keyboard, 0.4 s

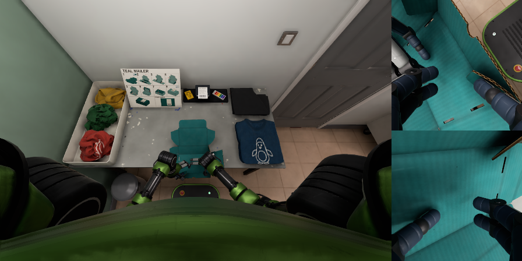R 3 988 232, -54 83 16, -84 -53 -10, 40, tips 0 -29 145, 12 28 147, -12 28 147. L -67 944 170, 49 85 17, -54 45 -71, 43, tips 0 29 145, 12 -30 147, -12 -30 147. Base. Head 0 65. Camera 1022, 0 90 43, 100 0 0

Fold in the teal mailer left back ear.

R> z25 L> a24 r28 w8 i1 e1 l1 z2 thumb 0 2 1
